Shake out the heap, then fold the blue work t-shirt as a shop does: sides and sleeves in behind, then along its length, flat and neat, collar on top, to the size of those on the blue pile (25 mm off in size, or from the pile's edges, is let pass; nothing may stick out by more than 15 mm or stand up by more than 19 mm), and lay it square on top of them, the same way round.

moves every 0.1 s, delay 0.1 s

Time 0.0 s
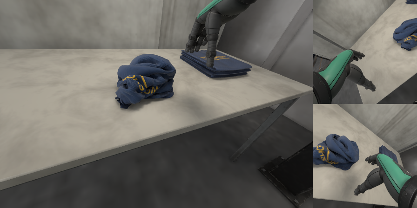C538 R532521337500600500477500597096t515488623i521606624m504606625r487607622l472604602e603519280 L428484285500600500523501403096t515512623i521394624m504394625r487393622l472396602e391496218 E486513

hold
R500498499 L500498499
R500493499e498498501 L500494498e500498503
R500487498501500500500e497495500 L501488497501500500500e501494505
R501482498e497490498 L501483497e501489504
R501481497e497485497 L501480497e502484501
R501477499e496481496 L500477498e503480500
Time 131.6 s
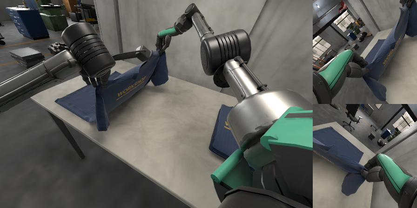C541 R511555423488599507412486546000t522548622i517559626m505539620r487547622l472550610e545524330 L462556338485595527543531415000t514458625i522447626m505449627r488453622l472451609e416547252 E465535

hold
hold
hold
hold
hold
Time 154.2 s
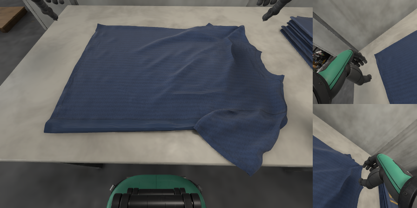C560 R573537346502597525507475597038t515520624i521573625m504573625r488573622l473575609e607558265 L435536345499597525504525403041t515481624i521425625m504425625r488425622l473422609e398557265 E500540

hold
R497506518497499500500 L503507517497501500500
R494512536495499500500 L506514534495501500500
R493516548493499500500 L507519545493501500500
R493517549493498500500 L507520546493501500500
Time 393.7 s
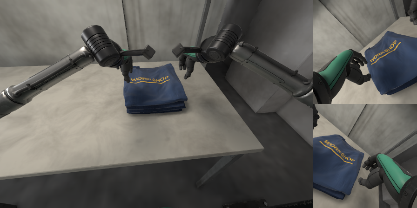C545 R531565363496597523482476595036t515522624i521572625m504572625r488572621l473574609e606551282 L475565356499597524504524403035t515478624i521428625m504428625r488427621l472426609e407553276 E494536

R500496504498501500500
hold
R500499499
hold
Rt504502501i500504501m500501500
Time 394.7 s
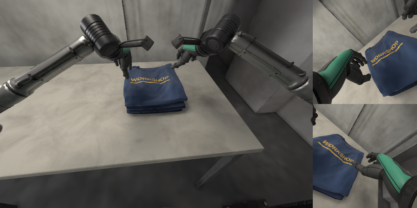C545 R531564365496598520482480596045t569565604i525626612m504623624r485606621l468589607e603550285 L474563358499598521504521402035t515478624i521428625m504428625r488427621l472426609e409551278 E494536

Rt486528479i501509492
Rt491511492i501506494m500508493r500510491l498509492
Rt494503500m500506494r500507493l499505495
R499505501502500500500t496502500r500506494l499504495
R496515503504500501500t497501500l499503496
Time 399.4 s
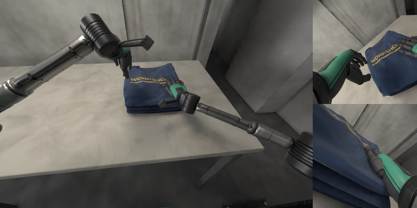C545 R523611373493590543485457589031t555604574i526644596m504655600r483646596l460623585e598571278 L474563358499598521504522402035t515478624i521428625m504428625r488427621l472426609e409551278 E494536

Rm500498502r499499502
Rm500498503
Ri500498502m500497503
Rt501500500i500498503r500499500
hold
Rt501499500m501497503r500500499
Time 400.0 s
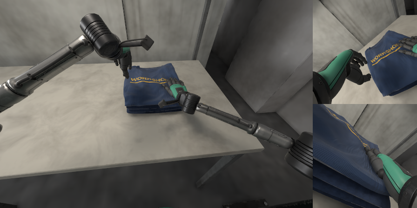C545 R523611373493590543485457589030t557604574i527644596m504654601r482645597l460623585e598571278 L474563358499598521504521402035t515478624i521428625m504428625r488427621l472426609e409551278 E494536

Rr500500499
Rt498500501
Rt497501501r500500498
Rm500498503r500500498
Rr500501497
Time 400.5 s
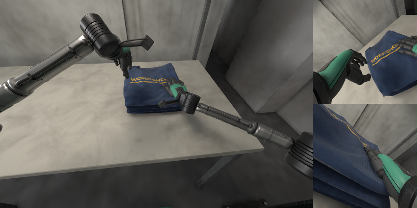C545 R523611373493590543485456589030t557603575i527643597m504653601r482644599l460623585e598571278 L474563358499598521504522402035t515478624i521428625m504428625r488427621l472426609e409551278 E494536

Rt499500500r500502495
Rt499500500r500503494
Rr499504492
R501501500m501497504r500501496
R501494500r500500501
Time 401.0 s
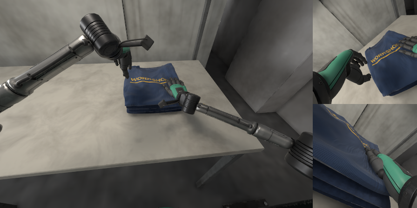C545 R523611373493590543485456589030t555604575i527644597m504654601r482647593l460623585e598571278 L474563358499598521504521402035t515478624i521428625m504428625r488427621l472426609e409551278 E494536

R501488501i500498501r500497506
R500484501t500501499i500499501m500498502r500497506
R500482500i500501499
R500481500499500500500m499501498e502490505
R501481501i500501499m499502497
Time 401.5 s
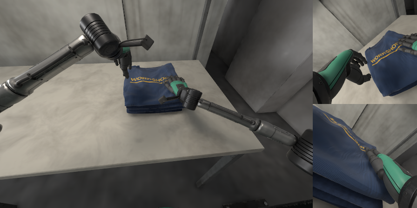C546 R523606372493591542485458589028t555604574i527643598m505651605r482645597l460623585e599569279 L474563358499598521504521402035t515478624i521428625m504428625r488427621l472426609e409551278 E494536

R500482501t500499501
R499483504499500500500
R499483510498500499500
R499483516497500499500
R498484518497500499500
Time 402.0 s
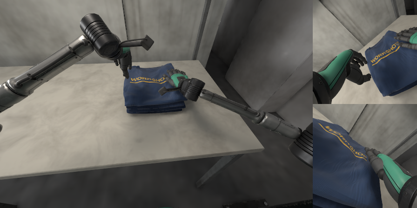C545 R523597375494591540485459590030t555604575i527643597m504653602r482645597l460623585e599565282 L474563358499598521504521402035t515478624i521428625m504428625r488427621l472426609e409551278 E494536

R498485519497500500500
R498485519497500500500
R498486520497500500500
R498490522
R498494524498501500500
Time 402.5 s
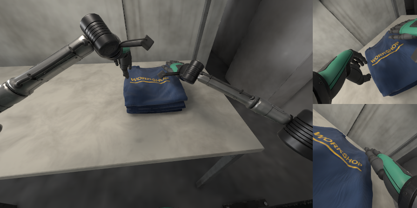C546 R522590384494594535485465592030t555604575i527643597m504653602r482645597l460623585e593562288 L474563358499598521504521402035t515478624i521428625m504428625r488427621l472426609e409551278 E494536

R497496525e483491513
R497495525499500499500
R498495524499500499500
R498496520
hold
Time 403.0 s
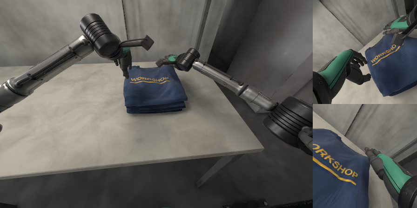C546 R521588396495595531485468594030t555604575i527643597m504653602r482645597l460623585e584557294 L474563358499598521504521402035t515478624i521428625m504428625r488427621l472426609e409551278 E494536

R500499503500500500500
hold
hold
R500506506502500500500
R500513513504500501500
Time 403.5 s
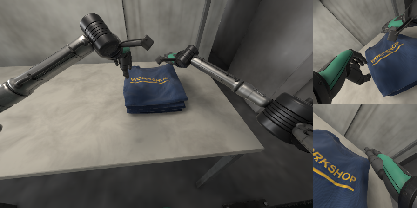C545 R520587399495595531485469594030t555604575i527643597m504653602r482645597l460623585e582557296 L474563358499598521504521402035t515478624i521428625m504428625r488427621l472426609e408551278 E494536

R499518517505499501500
R500516517504499501500
R500514511
R500512506502500500500
R500512502
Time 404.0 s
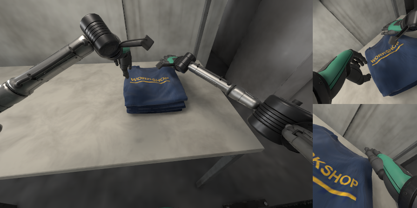C546 R520594406494593536484463592030t555604575i527643597m504653602r482645597l460623585e577559296 L474563358499598521504521402035t515478624i521428625m504428625r488427621l472426609e409551277 E494536

R500512501
R500512502
R499511502
hold
R500502500
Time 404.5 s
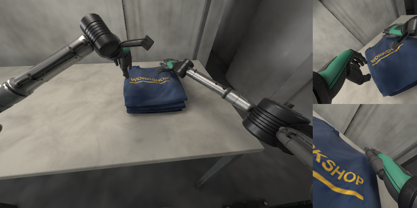C546 R520600407494593537484462591030t555604575i527643597m504653602r482645597l460623585e574561296 L474563358499598521504521402035t515478624i521428625m504428625r488427621l472426609e409551278 E494536

hold
hold
R500501500
R500503500
R500505500
R500505500
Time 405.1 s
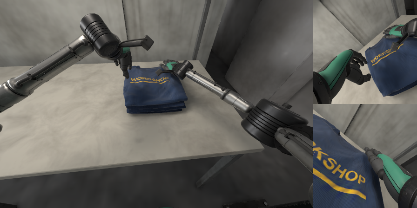C546 R520602408494593537484462591030t555604575i527643597m504653602r482645597l460623585e574562296 L474563358499598521504521402035t515478624i521428625m504428625r488427621l472426609e409551278 E494536

R500506500
R500506500
R500506500
R500505500
R500506500
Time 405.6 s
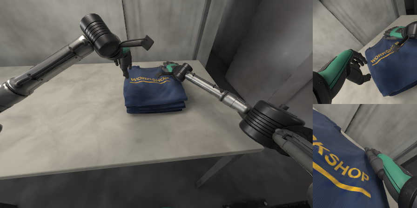C546 R520605408494593537484462591030t555604575i527643597m504653602r482645597l460623585e573563296 L474563358499598521504521402035t515478624i521428625m504428625r488427621l472426609e409551278 E494536

R500506500
R500506500
R500505500
R500505500
R501505500
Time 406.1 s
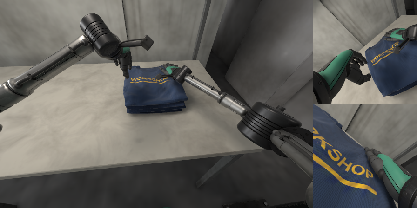C546 R520608408494593537484462591030t555604575i527643597m504653602r482645597l460623585e572564295 L474563358499598521504521402035t515478624i521428625m504428625r488427621l472426609e409551278 E494536

R501506500499501500500
R501506500
R500506500
R500506500
R500505500
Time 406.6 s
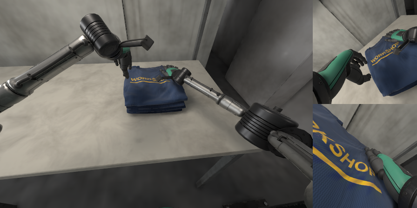C545 R520610408494593537485463592030t555604575i527644597m504653602r482645597l460623585e571565295 L474563358499598521504521402035t515478624i521428625m504428625r488427621l472426609e409551278 E494536

hold
hold
Rt501500500i500499501r501500501
Rm501500500
hold
hold
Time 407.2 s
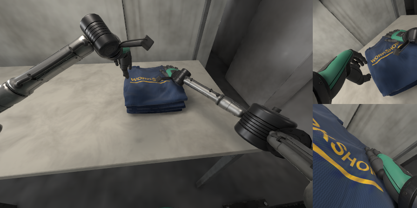C545 R520611408494593537485462591030t556604574i527644596m504653602r482646597l460623585e570565295 L474563358499598521504521402035t515478624i521428625m504428625r488427621l472426609e409551278 E494536

Rr500499501
Rr500499500
R500497499
R500491499
R500486500i499499501
R500484500m499500500e506491503
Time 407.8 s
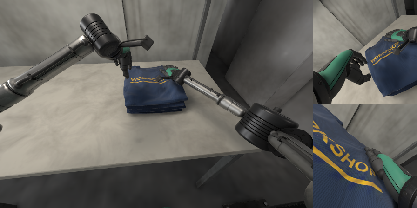C546 R520610408494593537485463592030t556604574i527644597m505653602r483645597l460623585e571565295 L474563358499598521504521402035t515478624i521428625m504428625r488427621l472426609e409551278 E494536

R500483500
R501483500t499500500i500501499
R500483500
R500483500
R502480496498499500500
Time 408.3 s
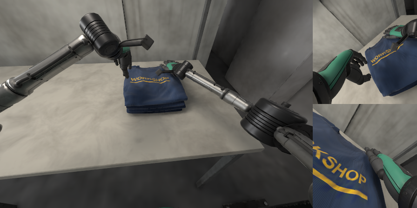C546 R520602408494593537485463592030t555604574i526644597m504653602r483645597l460623585e573561296 L474563358499598521504521402035t515478624i521428625m504428625r488427621l472426609e409551278 E494536

R505476493497499500500
R507472490495499500500
R506472490495499499500
R506472490495499499500
R506473490495499499500
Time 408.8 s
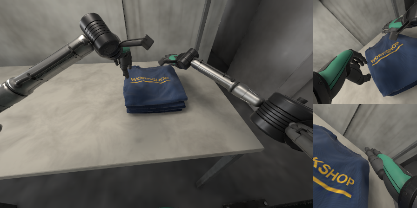C546 R523590404494595531484468593030t555604574i526644596m504653602r483645597l460623585e579557297 L474563358499598521504521402035t515478624i521428625m504428625r488427621l472426609e408551278 E494536

R504482493
hold
hold
hold
hold
Li500499500
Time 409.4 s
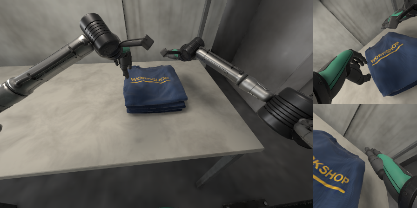C546 R524583402495596527483472595030t555604574i526644596m504653602r483645597l460623585e581554297 L474563358499598521504521402035t515478624i521428625m504428625r488427621l472426609e409551277 E494536

Lt512494501i501490501m500497501
Lt538476494i502468498m499482505r499489502l499497500
Lt551456479i504444484m499451499r498467500l495485498
Lt538442462i504447477m500437486r496449491l492472492
Lt504440455i503464477m501448479r496447479l491463483
Lt487459469i502484486m501468478l494471483
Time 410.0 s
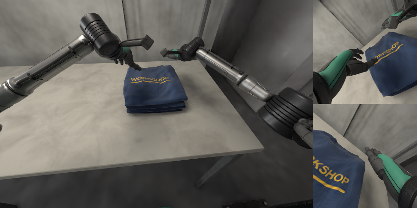C546 R524583402495596527483472595030t555604574i526644596m504653602r483645597l460623585e581554297 L474563358499598521504521402045t568437606i525374613m503380625r485394622l467410607e409551278 E494536

Lt488480485i501492492r499485489
Lt495494495m500492492r500492492l498493493
R500498500 L501501500t497498499r500494494l498496495
R502492500498500500500 L503511501502500500500l499496495
R505486500496500499500 L506524503505500501500
